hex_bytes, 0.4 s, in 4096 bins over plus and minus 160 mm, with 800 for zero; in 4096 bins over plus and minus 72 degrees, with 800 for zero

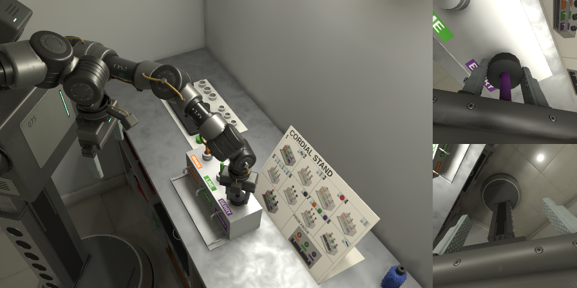R -248 661 607, 0 100 0, -21 0 -98, 110. L 70 1028 750, 0 100 0, 95 0 -30, 48. Base. Camera 1171, 0 72 69, 100 0 0

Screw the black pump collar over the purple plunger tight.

8008008008008008000008007FF8047FF80080C6D0800800800
